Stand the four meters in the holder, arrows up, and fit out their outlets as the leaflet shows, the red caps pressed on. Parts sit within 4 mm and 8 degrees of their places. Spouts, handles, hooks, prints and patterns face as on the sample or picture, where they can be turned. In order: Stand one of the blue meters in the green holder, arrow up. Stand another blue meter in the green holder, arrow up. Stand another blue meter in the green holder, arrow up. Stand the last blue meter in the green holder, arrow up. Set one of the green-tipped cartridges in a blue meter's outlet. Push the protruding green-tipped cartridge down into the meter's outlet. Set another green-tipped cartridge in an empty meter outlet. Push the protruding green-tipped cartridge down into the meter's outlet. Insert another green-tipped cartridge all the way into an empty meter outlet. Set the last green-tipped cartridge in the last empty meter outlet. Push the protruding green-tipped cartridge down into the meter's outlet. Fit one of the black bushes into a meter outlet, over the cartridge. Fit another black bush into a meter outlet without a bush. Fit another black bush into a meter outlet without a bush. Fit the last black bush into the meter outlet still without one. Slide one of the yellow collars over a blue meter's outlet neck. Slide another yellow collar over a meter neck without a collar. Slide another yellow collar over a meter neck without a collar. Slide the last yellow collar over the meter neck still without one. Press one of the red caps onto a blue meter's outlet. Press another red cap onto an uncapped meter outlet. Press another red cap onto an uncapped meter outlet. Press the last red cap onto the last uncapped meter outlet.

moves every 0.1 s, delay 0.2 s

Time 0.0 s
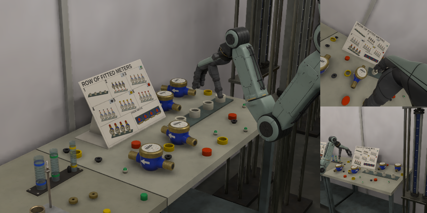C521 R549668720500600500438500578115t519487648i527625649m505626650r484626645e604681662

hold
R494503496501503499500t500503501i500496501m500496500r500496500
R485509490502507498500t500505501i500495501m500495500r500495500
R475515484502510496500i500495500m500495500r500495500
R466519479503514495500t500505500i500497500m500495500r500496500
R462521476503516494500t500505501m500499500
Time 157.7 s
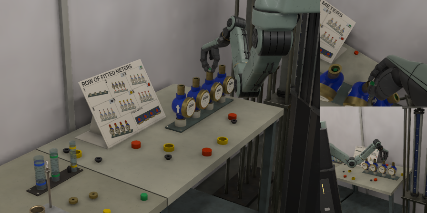C521 R563682836499600501429498571013t519538649i531570650m508570650r486551567e593673746

R500498500t500495500i500506500m500506500r500500501
R500497500t500494500i500506500m500506500r500498506
R500493500t500497500i500505500r500499506
R500489500t500501500r500499507
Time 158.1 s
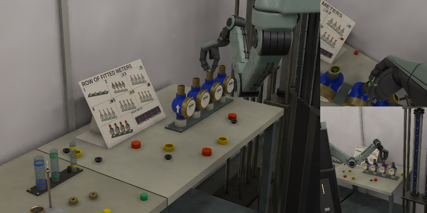C521 R562681836499600501429499571020t519535649i531574650m508575650r486551568e593673746

R500488499r500499506
R500489499t500501500r500499505
R500493500
Rr500500502
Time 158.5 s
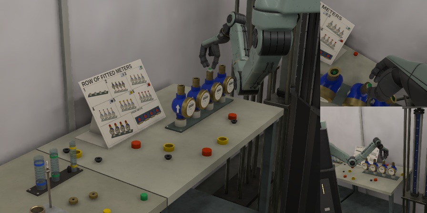C521 R562677836499600501429499571024t519534649i531577650m508578650r487549577e593671748

R500500500
hold
Ri500501500
Rt518507500i501513502m500506502r500500501
Rt546527491i503547498m501534506r500499519
Rt558549473i504573482m500573496r496531556
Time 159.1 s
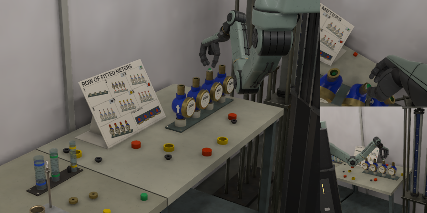C521 R562676836499600501429499571024t519535649i531578650m508578650r486548580e593670749

Rt541563455i502572467m498584478r492592554
Rt503565448m497561472r492616517
Rt488542466i500519484r496585483
Rt490517486i500505495m499512489
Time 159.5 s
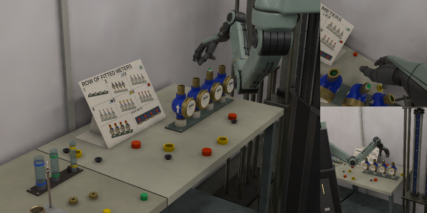C521 R562676836499600501429499571050t583582623i535651634m508650648r482583639e593670749

Rt500497502i495488512m499497502r500511490
Rt498482512i488454531m498448523r501476515
Rt486467516i489416532m500393505r504420518
Rt471454509i494414517m503390459r507388479
